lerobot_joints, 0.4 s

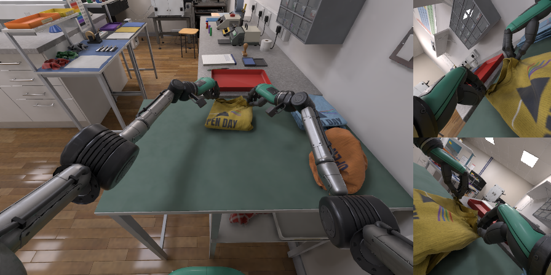R joints 40 14 -5 68 58 -45 -45, 709 -189 947, 48 28 -83, 72 42 55, 0, tips 16 44 122, 20 57 125, 4 55 125, -13 51 122, -28 53 109. L joints 67 -3 -33 25 87 -31 -66, 745 -39 951, 40 -39 -83, -59 58 -56, 0, tips 12 -48 121, 18 -57 126, 4 -52 124, -13 -49 122, -27 -51 109. Torso joints 296. Base. Head 0 42. Camera 115 -1 1352, 69 0 -72, 0 -100 0
{"right_j1.pos": 40.3, "right_j2.pos": 13.6, "right_j3.pos": -4.7, "right_j4.pos": 67.8, "right_j5.pos": 57.7, "right_j6.pos": -45.1, "right_j7.pos": -45.4, "right_grip.pos": 0, "right_thumb_x.pos": 15.7, "right_thumb_y.pos": 44.1, "right_thumb_z.pos": 122.0, "right_index_x.pos": 20.2, "right_index_y.pos": 57.2, "right_index_z.pos": 125.3, "right_middle_x.pos": 4.3, "right_middle_y.pos": 54.9, "right_middle_z.pos": 124.8, "right_ring_x.pos": -12.5, "right_ring_y.pos": 51.2, "right_ring_z.pos": 121.8, "right_little_x.pos": -28.0, "right_little_y.pos": 53.3, "right_little_z.pos": 109.4, "left_j1.pos": 67.3, "left_j2.pos": -3.4, "left_j3.pos": -32.7, "left_j4.pos": 25.2, "left_j5.pos": 87.2, "left_j6.pos": -31.0, "left_j7.pos": -65.7, "left_grip.pos": 0, "left_thumb_x.pos": 12.1, "left_thumb_y.pos": -48.4, "left_thumb_z.pos": 120.8, "left_index_x.pos": 17.7, "left_index_y.pos": -57.2, "left_index_z.pos": 125.5, "left_middle_x.pos": 4.0, "left_middle_y.pos": -51.8, "left_middle_z.pos": 124.3, "left_ring_x.pos": -12.5, "left_ring_y.pos": -48.9, "left_ring_z.pos": 121.7, "left_little_x.pos": -27.3, "left_little_y.pos": -51.3, "left_little_z.pos": 109.2, "t1.pos": 296.3, "forward.pos": 0.0, "left.pos": 0.0, "turn_left.pos": 0.0, "pan.pos": 0.0, "tilt.pos": 41.9}

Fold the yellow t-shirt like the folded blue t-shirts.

{"right_j1.pos": 41.0, "right_j2.pos": 13.7, "right_j3.pos": -5.4, "right_j4.pos": 66.0, "right_j5.pos": 57.0, "right_j6.pos": -45.1, "right_j7.pos": -45.2, "right_grip.pos": 0, "right_thumb_x.pos": 18.7, "right_thumb_y.pos": 66.9, "right_thumb_z.pos": 110.0, "right_index_x.pos": 19.7, "right_index_y.pos": 40.0, "right_index_z.pos": 118.3, "right_middle_x.pos": 4.4, "right_middle_y.pos": 47.7, "right_middle_z.pos": 120.8, "right_ring_x.pos": -12.5, "right_ring_y.pos": 51.3, "right_ring_z.pos": 121.9, "right_little_x.pos": -27.9, "right_little_y.pos": 53.8, "right_little_z.pos": 109.4, "left_j1.pos": 71.6, "left_j2.pos": -7.0, "left_j3.pos": -29.9, "left_j4.pos": 14.5, "left_j5.pos": 90.0, "left_j6.pos": -31.2, "left_j7.pos": -73.2, "left_grip.pos": 0, "left_thumb_x.pos": 18.4, "left_thumb_y.pos": -69.0, "left_thumb_z.pos": 110.0, "left_index_x.pos": 19.4, "left_index_y.pos": -38.3, "left_index_z.pos": 117.4, "left_middle_x.pos": 4.4, "left_middle_y.pos": -46.3, "left_middle_z.pos": 121.7, "left_ring_x.pos": -12.6, "left_ring_y.pos": -48.8, "left_ring_z.pos": 121.7, "left_little_x.pos": -27.2, "left_little_y.pos": -52.1, "left_little_z.pos": 109.1, "t1.pos": 296.3, "forward.pos": 0.0, "left.pos": 0.1, "turn_left.pos": 0.0, "pan.pos": 0.0, "tilt.pos": 42.1}
